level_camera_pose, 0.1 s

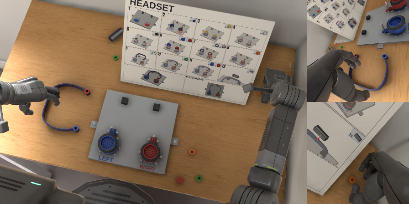R 373 1059 449, 0 100 0, 21 0 98, 19, tips 17 23 107, 17 72 108, 6 43 74, -10 40 66, -22 39 60. L -318 984 362, 0 100 0, -89 1 -46, 62, tips 15 -8 125, 24 -85 125, 6 -85 126, -10 -40 66, -22 -39 59. Base. Camera 1083, 1 93 36, 100 -1 0
R593765362500600500521500598019t500500500i500500500m500500500r500500500l500500500 L420746340500600500411501454062t500500500i500500500m500500500r500500500l500500500 B500500500

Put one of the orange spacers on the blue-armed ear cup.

R593766362500600500521500598019i500496500m500500499 Li500499500
